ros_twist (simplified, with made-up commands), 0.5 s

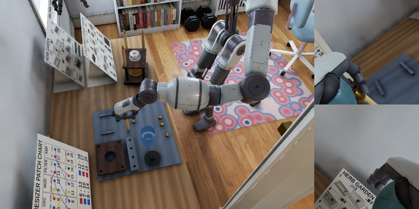R 817 -219 463, 0 0 -100, 100 0 0, 119, tips 21 -14 152, 30 130 154, 6 130 155. L 761 330 142, 4 -1 -100, -97 25 -4, 2, tips 24 -41 133, 30 -72 135, 9 -54 86. Base. Camera 881 1011 1162, -24 -55 -80, -91 41 -1

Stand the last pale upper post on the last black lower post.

right_twist: {linear: {x: 0.000, y: 0.000, z: 0.000}, angular: {x: 0.00, y: 0.00, z: 0.00}}
right_gripper: {position: 0.119}
right_thumb: {thumb_x: 0.000, thumb_y: 0.000, thumb_z: 0.000}
right_index: {index_x: 0.000, index_y: 0.000, index_z: 0.000}
right_middle: {middle_x: 0.000, middle_y: 0.000, middle_z: 0.000}
left_twist: {linear: {x: -0.001, y: 0.000, z: 0.023}, angular: {x: 0.00, y: 0.00, z: 0.00}}
left_gripper: {position: 0.000}
left_thumb: {thumb_x: 0.000, thumb_y: 0.000, thumb_z: 0.000}
left_index: {index_x: 0.000, index_y: 0.000, index_z: -0.002}
left_middle: {middle_x: 0.000, middle_y: 0.000, middle_z: -0.009}
cmd_vel: {linear: {x: 0.000, y: 0.000}, angular: {z: 0.000}}
